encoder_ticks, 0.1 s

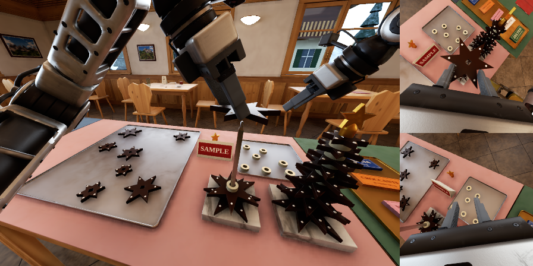R joints 131 44 -111 85 121 -62 -5, 555 -163 1030, 47 43 -77, 68 -73 0, 35. L joints 104 26 -52 105 102 -98 26, 372 12 1067, 26 -48 -84, -88 -48 0, 53. Torso joints 229. Base. Camera 130 19 1132, 87 19 -45, 21 -98 0
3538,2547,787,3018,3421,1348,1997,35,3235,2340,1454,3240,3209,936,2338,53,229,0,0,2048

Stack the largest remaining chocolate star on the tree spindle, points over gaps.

3478,2562,769,3027,3397,1409,1965,35,3236,2337,1453,3242,3208,938,2343,43,227,0,0,2048
